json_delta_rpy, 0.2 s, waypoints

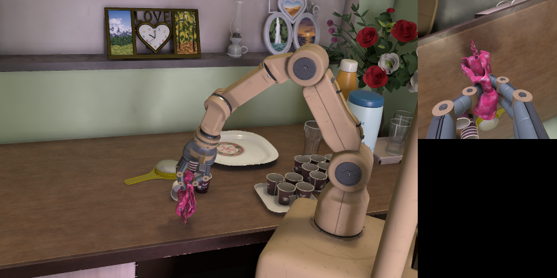R 422 26 126, 29 2 -96, 82 50 26, 0, tips 0 -9 121, 10 4 124, -10 6 124. Camera -39 1007 735, 35 -84 -41, -90 -42 8

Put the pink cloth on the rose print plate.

{"arm": {"position": {"x": 0.0, "y": 0.2, "z": 0.0}, "thumb": {"thumb_x": 0.0, "thumb_y": 31.1, "thumb_z": -21.9}, "index": {"index_x": 0.0, "index_y": -28.1, "index_z": -18.8}, "middle": {"middle_x": 0.0, "middle_y": -27.1, "middle_z": -16.9}}}
